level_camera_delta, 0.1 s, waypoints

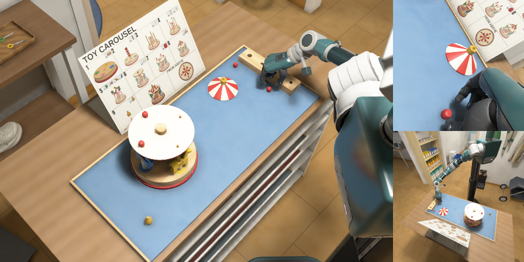R 274 1139 990, -2 100 1, -99 -2 13, 17, tips 15 24 125, 15 69 126, 7 43 74, -10 40 66, -22 39 60. Base. Camera 1193, 1 83 56, 100 -1 0

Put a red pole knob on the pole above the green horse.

R502522500500499499499t500500500i499500500m500500501r500500498l500500499 B500500500
